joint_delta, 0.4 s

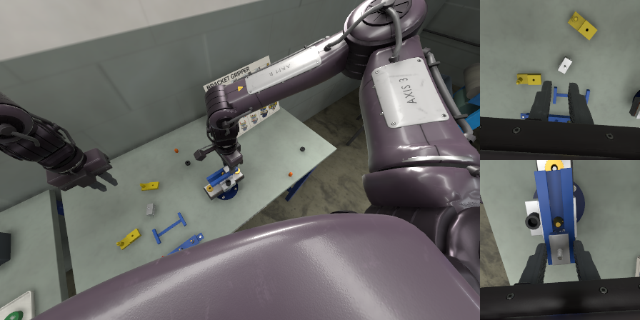R joints 110 21 -120 109 -63 10 -115, 426 -71 160, 1 -1 -100, 94 34 0, 33. L joints 126 61 -127 114 -79 13 -21, 432 303 231, 0 0 -100, 34 -94 0, 21. Torso joints 801. Base. Camera 123 -19 678, 52 -16 -84, -30 -96 0

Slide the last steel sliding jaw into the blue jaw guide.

R508502506504494508502505 L480500494504519483481500 B500500500
